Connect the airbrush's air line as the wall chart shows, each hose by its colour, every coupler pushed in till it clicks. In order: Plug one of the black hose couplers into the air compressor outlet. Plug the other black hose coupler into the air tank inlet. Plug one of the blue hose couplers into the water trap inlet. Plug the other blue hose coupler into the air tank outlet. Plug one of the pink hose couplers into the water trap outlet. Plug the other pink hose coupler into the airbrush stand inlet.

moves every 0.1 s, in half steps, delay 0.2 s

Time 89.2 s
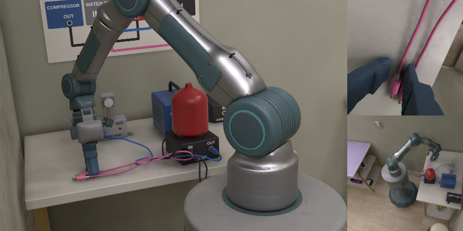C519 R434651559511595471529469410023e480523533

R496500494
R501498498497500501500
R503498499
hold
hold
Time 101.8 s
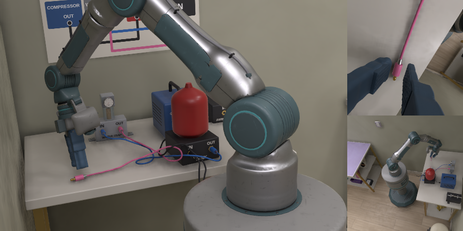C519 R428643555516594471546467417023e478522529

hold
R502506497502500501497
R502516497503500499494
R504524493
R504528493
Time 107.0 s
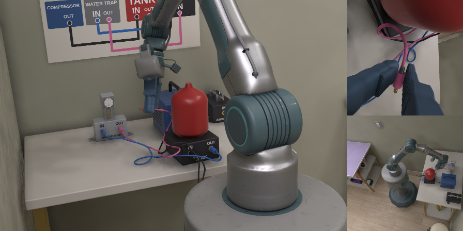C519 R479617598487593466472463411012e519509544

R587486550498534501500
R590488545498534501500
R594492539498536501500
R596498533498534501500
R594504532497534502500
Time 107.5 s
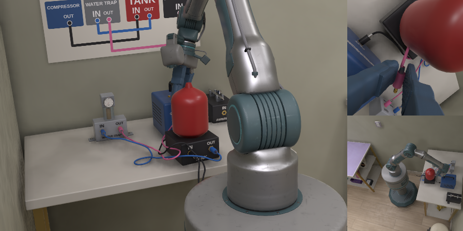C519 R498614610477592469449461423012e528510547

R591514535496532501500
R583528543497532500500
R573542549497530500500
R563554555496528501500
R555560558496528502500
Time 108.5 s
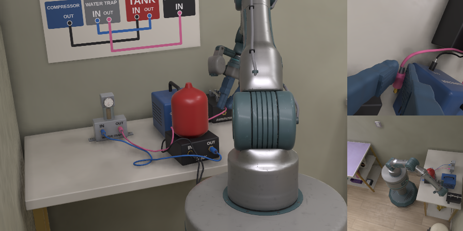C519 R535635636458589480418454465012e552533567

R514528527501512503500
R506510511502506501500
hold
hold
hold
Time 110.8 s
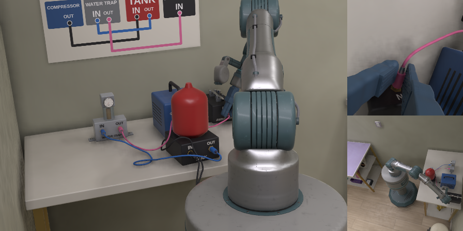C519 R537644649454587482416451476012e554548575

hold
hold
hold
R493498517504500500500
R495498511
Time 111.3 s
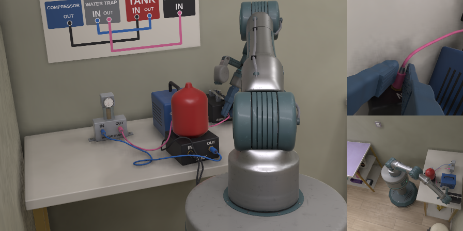C519 R537644649454587481416451476012e554550576

R497498507
R501496494
R502496490
hold
R500496489
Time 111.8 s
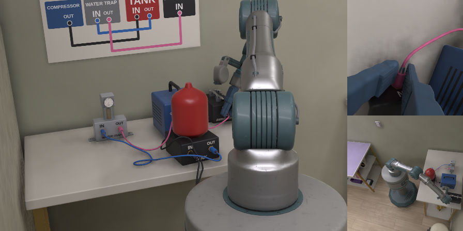C519 R537644650454587483416451475012e554547575

hold
hold
R502496490498500499510
R502496490498500499508
hold
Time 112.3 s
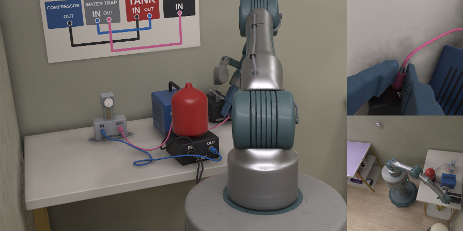C519 R537644650454587484416451475012e554546575

hold
hold
R503492497
R508482497
R516462494
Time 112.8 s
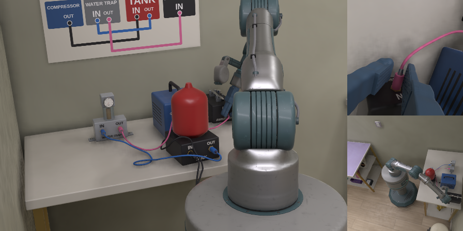C519 R538644649454587483416451476020e554546574

R521444492500500500504
R520424483502500496500
R514412471503500493515
R512408451507500483500
R517410433508500475512
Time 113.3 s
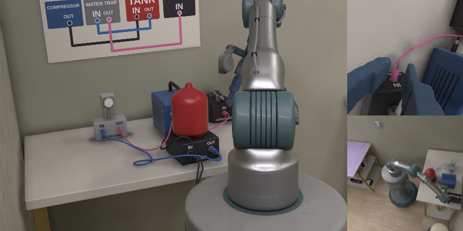C519 R542630646456589484415454475035e555536569

R519410421509500471500
R521410418510500469510
R523410417509500469500
R521410418509500469500
R521414421510500472500
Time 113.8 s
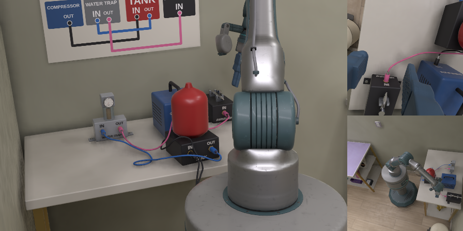C519 R546610630476597492407474473057e551512551

R519418424510500472500
R517436440507500477500
R510456459503500484503
R506480481
hold
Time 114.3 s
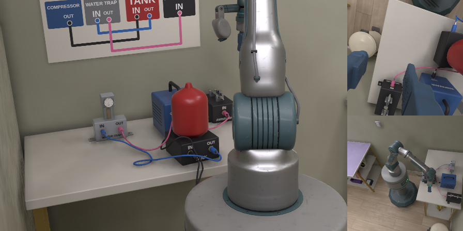C519 R551590612498600501404499472058e544493522

hold
R501498498500500500500
hold
hold
hold
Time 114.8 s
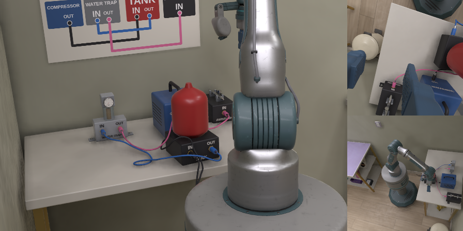C519 R552590611499600500404500472060e544493521

hold
hold
hold
hold
hold
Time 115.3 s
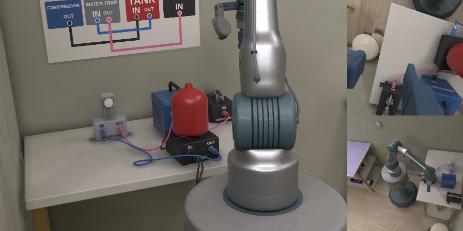C519 R552590611499600500404500472060e544493521

hold
hold
hold
hold
hold
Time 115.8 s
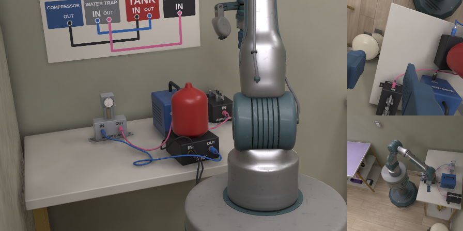C519 R552590611499600500404500472060e544493521

done
